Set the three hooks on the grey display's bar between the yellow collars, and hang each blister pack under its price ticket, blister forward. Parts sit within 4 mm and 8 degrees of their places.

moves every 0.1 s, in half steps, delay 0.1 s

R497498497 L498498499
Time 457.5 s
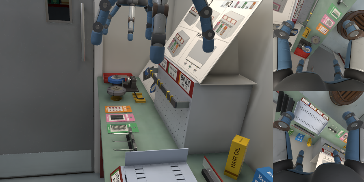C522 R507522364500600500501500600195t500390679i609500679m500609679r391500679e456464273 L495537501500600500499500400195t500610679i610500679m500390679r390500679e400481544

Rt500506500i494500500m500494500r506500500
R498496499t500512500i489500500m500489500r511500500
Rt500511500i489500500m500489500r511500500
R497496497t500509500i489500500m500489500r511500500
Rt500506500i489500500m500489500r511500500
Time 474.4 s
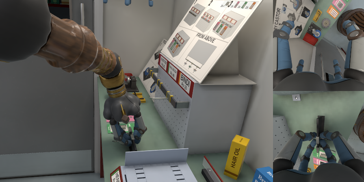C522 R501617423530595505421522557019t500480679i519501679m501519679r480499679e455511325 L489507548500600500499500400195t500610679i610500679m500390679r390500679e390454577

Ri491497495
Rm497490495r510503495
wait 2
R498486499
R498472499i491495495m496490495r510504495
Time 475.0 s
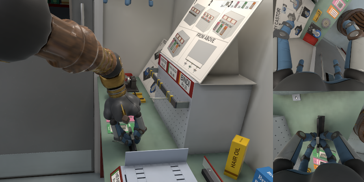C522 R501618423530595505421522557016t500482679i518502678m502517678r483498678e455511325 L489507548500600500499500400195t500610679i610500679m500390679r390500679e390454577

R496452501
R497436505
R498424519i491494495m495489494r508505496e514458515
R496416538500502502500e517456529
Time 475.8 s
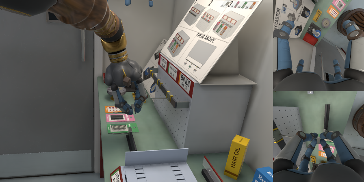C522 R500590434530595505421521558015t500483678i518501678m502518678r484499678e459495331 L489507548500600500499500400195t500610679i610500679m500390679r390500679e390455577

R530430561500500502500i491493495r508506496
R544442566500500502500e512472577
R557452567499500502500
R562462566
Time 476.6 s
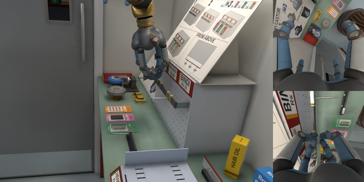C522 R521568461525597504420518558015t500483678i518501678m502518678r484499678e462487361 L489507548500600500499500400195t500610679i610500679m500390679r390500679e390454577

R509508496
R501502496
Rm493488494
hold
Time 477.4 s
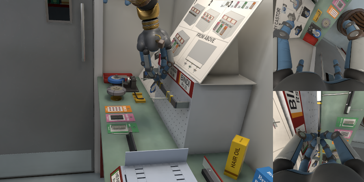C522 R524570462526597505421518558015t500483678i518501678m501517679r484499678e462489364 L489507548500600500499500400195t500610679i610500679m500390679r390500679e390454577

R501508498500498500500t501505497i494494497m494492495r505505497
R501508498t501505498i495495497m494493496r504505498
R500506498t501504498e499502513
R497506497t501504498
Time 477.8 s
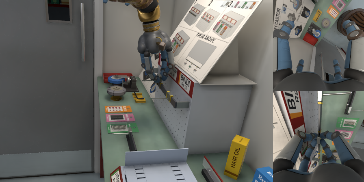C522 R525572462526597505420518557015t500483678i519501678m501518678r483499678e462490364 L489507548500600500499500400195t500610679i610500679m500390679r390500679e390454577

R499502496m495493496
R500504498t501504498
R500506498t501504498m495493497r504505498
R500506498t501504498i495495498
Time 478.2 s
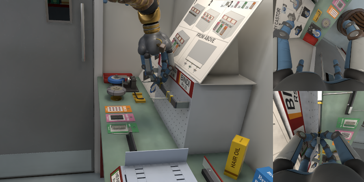C522 R525573462526597505420518557016t500483678i519501678m501518678r483499678e462490365 L489507548500600500499500400195t500610679i610500679m500390679r390500679e390454577

Rt501504498
Rt501503498i496495498m495494497r503504499
Rt501504498i495495497m495493496r503504498
Rt501504498
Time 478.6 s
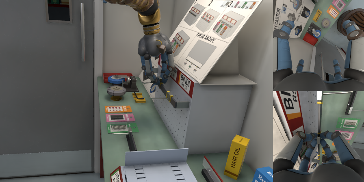C522 R525574462526597505420518557016t500483678i519501678m502518679r483499678e462490365 L489507548500600500499500400195t500610679i610500679m500390679r390500679e390454577

R499502496t501504498
R499512496t501504498
R499518496
R499520496
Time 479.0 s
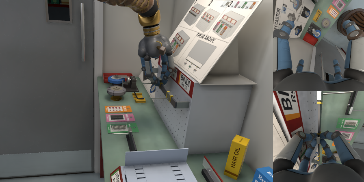C522 R525576462525597505420518557015t500483678i518501678m502518678r483499678e462491365 L489507548500600500499500400195t500610679i610500679m500390679r390500679e390454577

R499516496499500496500t500502499i498497499m497497499r502503499
R497506497502500489500t500501500i500499500m499500500r500501500
R495500497503500487500t500499500i501500500m500501500r499500500
R497502497502500491500t500499500i502500500m500502500r499501500
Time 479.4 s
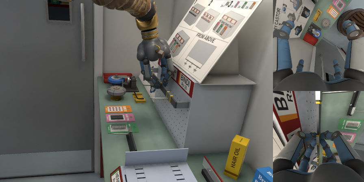C522 R525578462530595505421522557017t500482679i519502678m502518678r482498678e462493364 L489507548500600500499500400195t500610679i610500679m500390679r390500679e390454577

R498496499t500498499i503499500m499503500r498501499
R498482499t500498499i503499500m499503500r497501499e499490506
R490466492t500496499i504499500m499504500r496501500e501480496
R473452480t500497500i504499500m499504500e503474477
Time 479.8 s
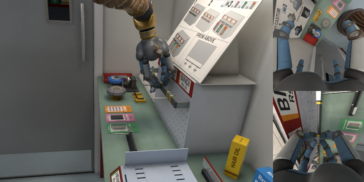C522 R525576462532595506421523557023t500479678i522501678m502521678r480499677e462492362 L489507548500600500499500400195t500610679i610500679m500390679r390500679e390454577

R449456465t500497500r497500500e505476458
R429474449t500498501i501499501r497501501e501482440
R418504439499500502500m499501501e499498434
R422530440i500500501r498501501e494512440
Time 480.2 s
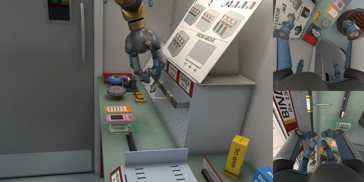C522 R514569453533594506422524557030t500475679i525500678m501525678r476499678e463486351 L489506548500600500499500400195t500610679i610500679m500390679r390500679e390454577

R432562444t500499500i501500500m499501500e493536452
R448574452i501500500r498500500e493538461
R457594457499500504500t500499500e491554471
R467592463e491554478
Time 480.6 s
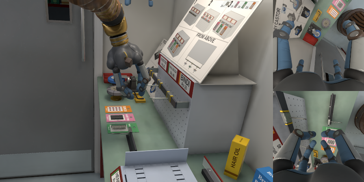C522 R500583442532595506421523557032t500474679i526500679m500525678r474500678e461491338 L489507548500600500499500400195t500610679i610500679m500390679r390500679e390454577

R472590466e490552484
R475588471e490554490
R487570480e491544498
R498548490e495530505
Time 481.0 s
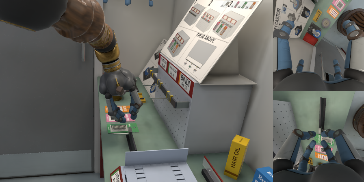C522 R495603435531595505421522557032t500474679i526500679m500526678r474500678e459502334 L489507548500600500499500400195t500610679i610500679m500390679r390500679e390454577

R503526497e498518509
Re500508508
R498500499
hold
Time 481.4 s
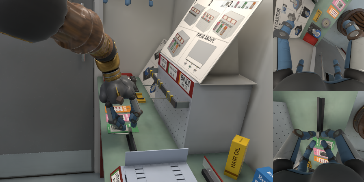C522 R496608435531595505421522557032t500474679i526500679m500526678r474500678e458506334 L489507548500600500499500400195t500610679i610500679m500390679r390500679e390454577

hold
R501506498
R504518499500502500500
R506530501
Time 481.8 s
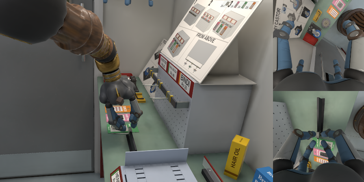C522 R496610435531595505421522557032t500474679i526500679m500526678r473500678e458507334 L489507548500600500499500400195t500610679i610500679m500390679r390500679e390454577

R511534502
R508528500
R504520499502500500500
R500510500
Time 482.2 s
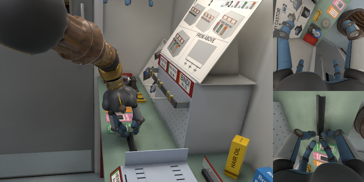C522 R498616435530595505422522558032t500474679i526500679m500526678r473500678e457511336 L489507548500600500499500400195t500610679i610500679m500390679r390500679e390454577

R500502498
hold
Rt500503500i498500500m500498500r502500500
Rt500505500i492500500m500493500r507500500
Rt500505500i490500500m500490500r511500500
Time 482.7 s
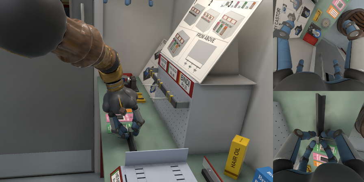C522 R499618435530595506422522558030t500475679i525500679m500525679r474500679e457512336 L489507548500600500499500400195t500610679i610500679m500390679r390500679e390454577

Rt500505500i495500500m500495500r505500500
Rt500501500i498500500r500500499
Rt500504498i496499497m499496497r504501497
Rt500506496i491499495m499492495r509501495
Rt500508495i488499493m499489494r513501494
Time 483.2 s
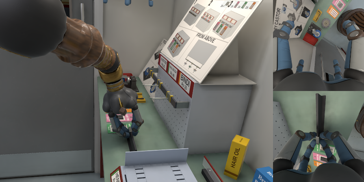C522 R499618435530595506422522558020t500479679i519501679m501519678r479499678e457512336 L489507548500600500499500400195t500610679i610500679m500390679r390500679e390454577

hold
Ri490498495r510502495
hold
Rr509503495
hold
R498496499
R498486499e503490503
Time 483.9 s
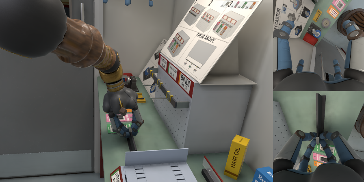C522 R499618436530595506421521558018t500480678i517501678m501518678r482498678e457512336 L489507548500600500499500400195t500610679i610500679m500390679r390500679e390454577

R498472499i491496495m498491495r509504495e507478503
R495452503
R493440512
R484434537500500502500
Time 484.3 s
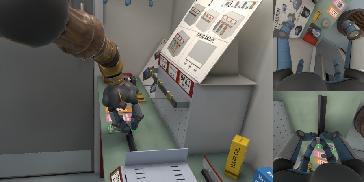C522 R498610436531595506422522558016t500482677i517501678m502517677r483499677e458508336 L489507548500600500499500400195t500610679i610500679m500390679r390500679e390454577

R473438560499500502500
R470436575499500502500i490496495m496491496r507504497
R475436578e512470569
R489438576500500502500e509468576
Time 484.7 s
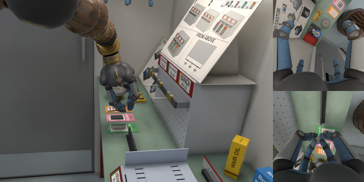C522 R493597450529596505421521558016t500482677i517501678m501517677r483499677e460502344 L489507548500600500499500400195t500610679i610500679m500390679r390500679e390454577

R503438577500500502500
R520440577
R534444574500500502500t500505498i490495494m496491495r508505496
R546446574
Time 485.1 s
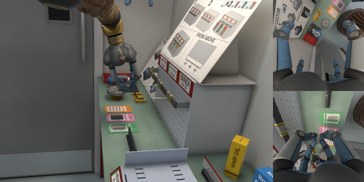C522 R496584467527596505421520558016t500482677i517501678m501517678r483499677e462496360 L489507548500600500499500400195t500610679i610500679m500390679r390500679e390454577

R551448570500500500500e491478586
R555450567500500500500e487480595
R557452567500500500500e479484597
R554462557e476492594
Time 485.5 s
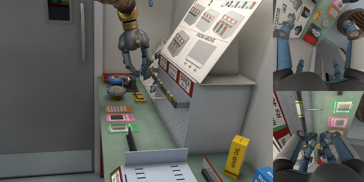C522 R508573483525597504421519558016t500482678i517501678m501517678r483499677e460491378 L489507548500600500499500400195t500610679i610500679m500390679r390500679e390454577

R550476546e476496582
R538494524501500498500
R524502507i490494495m495491495r508506496
R512502497
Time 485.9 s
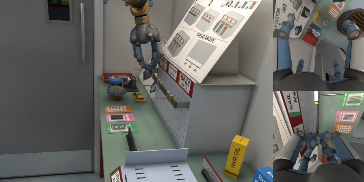C522 R518569492525597504421518558016t500482678i517501678m501517678r483499677e455490394 L489507548500600500499500400195t500610679i610500679m500390679r390500679e390455577

hold
hold
hold
hold
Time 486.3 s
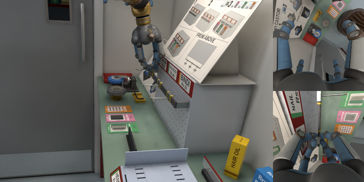C522 R519570492526597504421518558016t500481678i517501678m501517678r483499677e455490395 L489507548500600500499500400195t500610679i610500679m500390679r390500679e390454577

hold
R499500496t501504498i491493495m494492495r506506497
R500504498t501504498i493494496m494493496r505506497
R500508498t501503499m494494497r504505498
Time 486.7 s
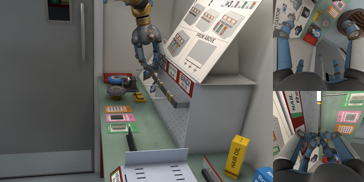C522 R519570492526597504421519558016t500481678i517501678m501517678r482499677e455490395 L489507548500600500499500400195t500610679i610500679m500390679r390500679e390455577

R500508498t501503499i494495497m495495497
R500506498t501503499
R500504498t501503498i495495497r504505498
R499502496t501502498
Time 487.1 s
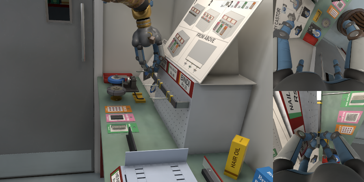C522 R519572493526597504421519558017t500481678i517501678m501518678r482499678e455491396 L489507548500600500499500400195t500610679i610500679m500390679r390500679e390454577

R499504496t501502499m495495498
R500506498t501502499r503504498
R500504498t501502499
Rt501502499
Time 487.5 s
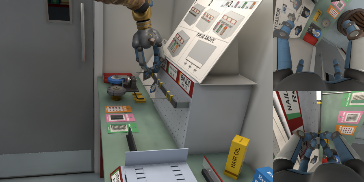C522 R520574493526597504421518558017t500481678i517501678m501518678r482499677e454492396 L489507548500600500499500400195t500610679i610500679m500390679r390500679e390454577

hold
hold
R499508496
R501516496
R501520496
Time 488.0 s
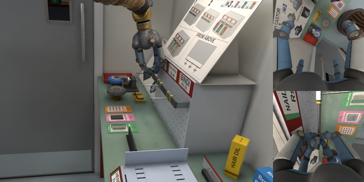C522 R520575493526597504421518558017t500481678i517501678m501517678r482499677e454493397 L489507548500600500499500400195t500610679i610500679m500390679r390500679e390455577

R499518496t501502499i496497498m496497498r503503499
R499512496502502491500t500501500i499499500m499499500r501501500
R497504497503502485500t500499500i501500500m500501500r499500500
R497502497502500489500t500499500i501500500
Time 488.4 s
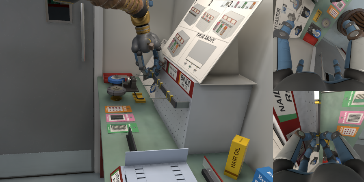C522 R520578493529596505422521559018t500480678i518501678m502518678r481499678e454495396 L489507548500600500499500400195t500610679i610500679m500390679r390500679e390455577

R497500497t500498500i502499500m499502500r498500500
R497488497t500498500i503499500m499502500r497501500
R493474497m499502500e499484506
R477460491500500502500t500494500i508499500m498508500r494501500
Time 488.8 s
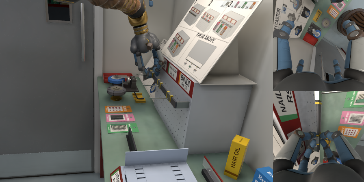C522 R520577492532595505422523559023t500478678i521501678m502520678r479499678e455494393 L489507548500600500499500400195t500610679i610500679m500390679r390500679e390455577

R455456484499500504500t500497500i504499500m499505500r497500500
R428472473498500509500t500492500i509499501m499509501r492501501
R406492468499500513500t500497500i504499501m500504501r495501501e512496462
R400508466497500515500t500492501i509500501m500508501r491501501e508504465
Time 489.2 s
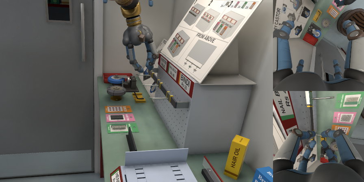C522 R508570489528596505421520558037t500471678i528500678m500528678r473500678e458489387 L489507548500600500499500400195t500610679i610500679m500390679r390500679e390454577

R402520465496500517500t500497500i504500500m500504500r496500500e506514472
R414544465496500519500t500492500i508500500m500508500r492500500e503534477
R431566467496500519500t500498500i502500500m500503500r497500500e499546480
R455584473496500519500t500493500i507500500m500507500r492500500e494554491
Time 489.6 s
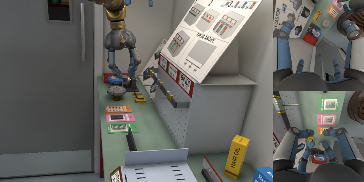C522 R489577481517599503420512558051t500464679i535500679m500534679r465500678e460492377 L489507548500600500499500400195t500610679i610500679m500390679r390500679e390454577

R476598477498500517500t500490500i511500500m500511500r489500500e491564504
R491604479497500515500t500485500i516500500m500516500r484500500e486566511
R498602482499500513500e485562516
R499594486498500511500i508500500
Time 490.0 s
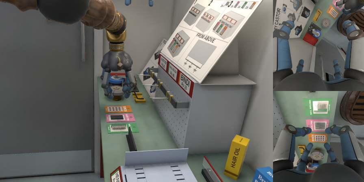C522 R484599477505600500419503558076t500452679i547500679m500547679r452500679e458504376 L489507548500600500499500400195t500610679i610500679m500390679r390500679e390454577

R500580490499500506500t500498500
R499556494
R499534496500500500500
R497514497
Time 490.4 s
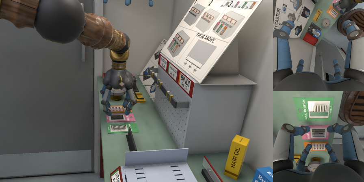C522 R484615475500600500419500558084t500448679i552500679m500552679r448500679e455515378 L489507548500600500499500400195t500610679i610500679m500390679r390500679e390454577

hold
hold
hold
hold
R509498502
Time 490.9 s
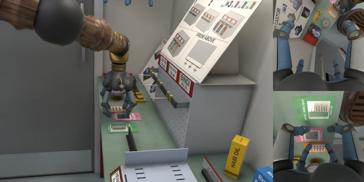C522 R484616475500600500419500558084t500448679i552500679m500552679r448500679e455516379 L489507548500600500499500400195t500610679i610500679m500390679r390500679e390454577

R520500508
R527508512
R529518512e486506544
R520522506
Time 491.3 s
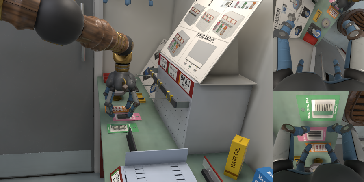C522 R488617477500600500419500558084t500448679i552500679m500552679r448500679e454517383 L489507548500600500499500400195t500610679i610500679m500390679r390500679e390454577

R507520503
R498512499
R497502497
hold
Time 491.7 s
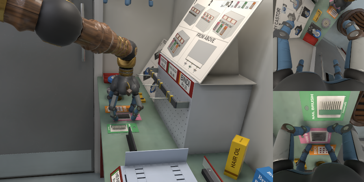C522 R491622478500600500419500558084t500448679i552500679m500552679r448500679e452518387 L489507548500600500499500400195t500610679i610500679m500390679r390500679e390454577

Rt500503500i498500500m500497500r502500500
Rt500509500i492500500m500491500r508500500
Rt500511500i489500500m500489500r511500500
Rt500502499i497500499m500497499r503500499
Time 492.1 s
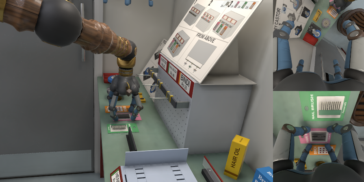C522 R491622478500600500419500558079t500451679i550500679m500550679r450500679e452518386 L489507548500600500499500400195t500610679i610500679m500390679r390500679e390454577

Rt500503498i495500498m500495498r504500498
Rm501495497r504499497
Rt500507498i492501498m501491498r508499498
hold
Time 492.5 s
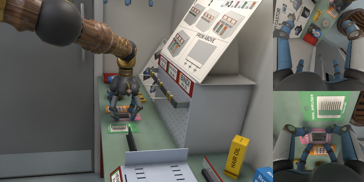C522 R491622478500600500419500558072t500454678i546499678m499545678r454501678e452518386 L489507548500600500499500400195t500610679i610500679m500390679r390500679e390454577

hold
Ri493502498
Rr507498498
R498496499
R498486499
R498476499501500498500
R496466499502500489500
